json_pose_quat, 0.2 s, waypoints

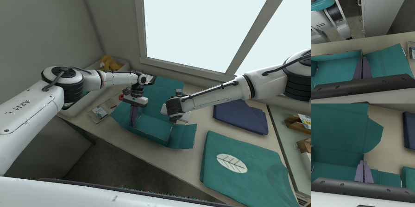R 503 -68 66, 45 -13 -88, -28 -96 0, 2. L 447 183 49, -52 15 -84, 27 96 0, 2. Base. Head 7 49. Camera 147 9 580, 66 8 -75, 12 -99 0
{"right": {"position": [0.503, -0.068, 0.066], "rotation": [0.035, 0.961, -0.136, 0.240], "gripper": 0.002}, "left": {"position": [0.447, 0.183, 0.049], "rotation": [0.279, -0.133, -0.950, -0.038], "gripper": 0.002}, "base": [0.000, 0.000, 0.000], "head": [0.116, 0.849]}

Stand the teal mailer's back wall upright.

{"right": {"position": [0.477, -0.061, 0.061], "rotation": [0.065, 0.878, -0.122, 0.459], "gripper": 0.000}, "left": {"position": [0.446, 0.184, 0.048], "rotation": [0.279, -0.133, -0.950, -0.039], "gripper": 0.000}, "base": [0.000, 0.000, -0.001], "head": [0.117, 0.847]}
